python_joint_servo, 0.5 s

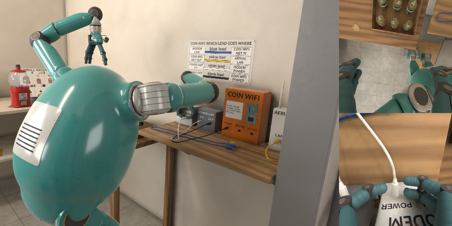R joints 113 35 -65 68 84 -94 -27, 612 -25 871, 6 4 -100, 10 99 4, 26, tips 0 -22 129, 12 21 130, -12 21 130. L joints 62 131 11 109 -35 115 -49, 276 333 1167, 0 0 -100, 0 -100 0, 126, tips 0 75 145, 12 -74 147, -12 -74 147. Torso joints 368. Base. Camera -534 -771 1209, 78 59 -22, 61 -79 4
right.servo_j([1.970, 0.614, -1.134, 1.191, 1.466, -1.641, -0.471])
right.gripper.move(0.026)
right.move_thumb(0.000, -0.022, 0.129)
right.move_index(0.012, 0.021, 0.130)
right.move_middle(-0.012, 0.021, 0.130)
left.servo_j([1.080, 2.287, 0.193, 1.903, -0.614, 2.001, -0.848])
left.gripper.move(0.126)
left.move_thumb(0.000, 0.075, 0.145)
left.move_index(0.012, -0.074, 0.147)
left.move_middle(-0.012, -0.074, 0.147)
torso.move(0.368)
base.move(0.000, 0.000, 0.000)

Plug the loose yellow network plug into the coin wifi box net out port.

right.servo_j([1.927, 0.843, -1.094, 1.584, 1.558, -1.658, -0.661])
right.gripper.move(0.024)
right.move_thumb(0.000, -0.021, 0.130)
right.move_index(0.012, 0.020, 0.131)
right.move_middle(-0.012, 0.021, 0.131)
left.servo_j([1.077, 2.290, 0.196, 1.901, -0.612, 2.000, -0.849])
